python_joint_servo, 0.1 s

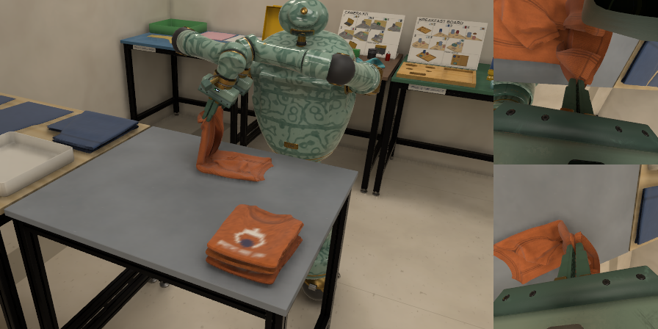R joints 130 20 -101 88 156 -141 -67, 549 -154 193, 3 -40 -91, 8 -91 40, 4. L joints 124 -1 -85 92 128 -83 124, 428 -165 195, 4 -41 -91, 8 -91 41, 2. Torso joints 184. Base. Camera 1674 485 686, -81 -36 -45, -42 91 3
right.servo_j([2.269, 0.349, -1.761, 1.531, 2.716, -2.466, -1.161])
right.gripper.move(0.004)
left.servo_j([2.166, -0.016, -1.490, 1.609, 2.230, -1.443, 2.160])
left.gripper.move(0.002)
torso.move(0.184)
base.move(0.000, 0.000, 0.000)

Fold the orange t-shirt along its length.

right.servo_j([2.313, 0.237, -1.850, 1.486, 2.715, -2.396, -1.182])
right.gripper.move(0.000)
left.servo_j([2.127, 0.102, -1.481, 1.755, 2.162, -1.381, 2.171])
left.gripper.move(0.000)
